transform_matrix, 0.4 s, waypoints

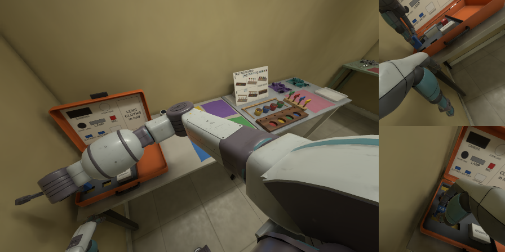R 593 269 908, 3 24 -97, 99 -14 0, 17, tips 21 38 153, 29 75 154, 5 76 154. L 368 258 803, 0 1 -100, -99 12 0, 119, tips 21 14 152, 30 -130 154, 6 -130 154. Base. Head -32 45. Camera 132 -43 1523, 60 -38 -71, -53 -85 0
right matrix: 0.135 0.990 0.032 0.593 0.962 -0.139 0.236 0.269 0.238 -0.001 -0.971 0.908; gripper: 0.017; thumb: 0.021 0.038 0.153; index: 0.029 0.075 0.154; middle: 0.005 0.076 0.154
left matrix: -0.118 -0.993 0.000 0.368 -0.993 0.118 0.006 0.258 -0.006 0.000 -1.000 0.803; gripper: 0.119; thumb: 0.021 0.014 0.152; index: 0.030 -0.130 0.154; middle: 0.006 -0.130 0.154
base: 0.000 0.000 0.000
head: -0.560 0.786

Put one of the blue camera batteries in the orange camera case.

right matrix: 0.134 0.990 0.036 0.594 0.961 -0.139 0.240 0.271 0.242 0.003 -0.970 0.901; gripper: 0.003; thumb: 0.022 0.051 0.150; index: 0.030 0.067 0.152; middle: 0.006 0.071 0.152
left matrix: -0.118 -0.993 0.001 0.368 -0.993 0.118 0.005 0.258 -0.006 0.000 -1.000 0.803
